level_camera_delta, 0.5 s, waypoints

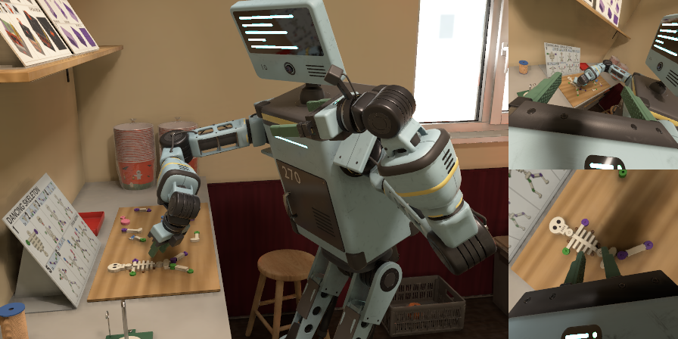R -299 637 1406, -47 80 36, 61 0 79, 30. L 79 174 1000, -70 16 70, 65 -27 71, 110. Base. Camera 1528, 0 27 96, 100 2 0

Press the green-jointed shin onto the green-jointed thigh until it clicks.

R455491526493524492503 L500500500
